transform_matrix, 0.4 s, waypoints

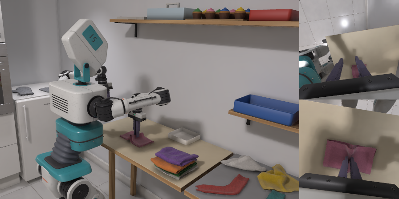R 418 -83 814, 0 0 -100, 1 100 0, 9. L 364 187 959, 0 -17 -99, 100 -2 0, 48. Base. Camera -655 -1190 1514, 70 65 -28, 69 -72 4
right matrix: -1.000 0.014 0.002 0.418 0.014 1.000 -0.003 -0.083 -0.002 -0.003 -1.000 0.814; gripper: 0.009
left matrix: 0.018 1.000 0.000 0.364 0.985 -0.017 -0.172 0.187 -0.172 0.003 -0.985 0.959; gripper: 0.048
base: 0.000 0.000 0.000

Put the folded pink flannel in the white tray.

right matrix: -0.987 0.156 0.033 0.435 0.156 0.988 -0.001 -0.096 -0.033 0.004 -0.999 0.924; gripper: 0.005
left matrix: 0.017 1.000 0.000 0.364 0.985 -0.017 -0.170 0.187 -0.170 0.003 -0.985 0.958
